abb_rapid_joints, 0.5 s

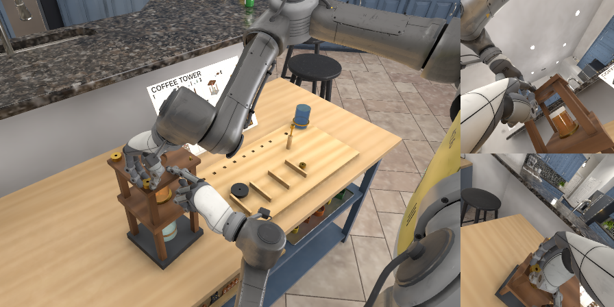R joints 95 20 -95 103 53 -77 112, 606 143 321, -1 1 -100, 100 2 -1, 13, tips 16 37 133, 27 64 135, 6 68 135, -11 44 65. L joints 18 30 -65 106 -71 -73 98, 569 91 251, 87 6 -49, -49 -4 -87, 0, tips 27 -85 102, 32 -119 131, 5 -44 70, -11 -40 63. Torso joints 862. Base. Camera 186 463 836, 42 -64 -65, -83 -56 2
T_ROB_R: MoveAbsJ [94.7,19.7,-94.6,102.9,53.2,-77.4,111.7], vmax, fine, tool0;
T_ROB_R: g_MoveTo 12.5;
T_ROB_R: Set_thumb [16.4,37.2,133.1];
T_ROB_R: Set_index [27.4,64.2,134.6];
T_ROB_R: Set_middle [5.6,67.6,135.0];
T_ROB_R: Set_ring [-10.5,43.5,65.1];
T_ROB_L: MoveAbsJ [18.4,29.8,-65.0,105.6,-71.0,-73.5,97.8], vmax, fine, tool0;
T_ROB_L: g_MoveTo 0.0;
T_ROB_L: Set_thumb [27.2,-85.1,101.6];
T_ROB_L: Set_index [32.3,-119.0,130.6];
T_ROB_L: Set_middle [5.4,-43.5,70.0];
T_ROB_L: Set_ring [-10.8,-40.3,63.3];
Set_torso [862.4];
Set_base [0.0,0.0,0.0];

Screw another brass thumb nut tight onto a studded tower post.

T_ROB_R: MoveAbsJ [94.7,7.4,-89.6,87.2,68.6,-101.2,139.8], vmax, fine, tool0;
T_ROB_R: g_MoveTo 16.0;
T_ROB_R: Set_thumb [16.4,34.2,133.1];
T_ROB_R: Set_index [27.8,66.5,134.3];
T_ROB_R: Set_middle [7.2,67.9,134.8];
T_ROB_R: Set_ring [-10.5,43.5,66.1];
T_ROB_L: MoveAbsJ [18.3,29.6,-65.2,104.7,-70.5,-73.2,97.7], vmax, fine, tool0;
T_ROB_L: Set_thumb [27.5,-85.2,101.9];
T_ROB_L: Set_index [28.9,-99.0,136.5];
T_ROB_L: Set_middle [5.5,-43.4,68.8];
T_ROB_L: Set_ring [-10.8,-40.3,63.7];
Set_torso [865.6];
Set_base [-0.1,0.1,0.0];
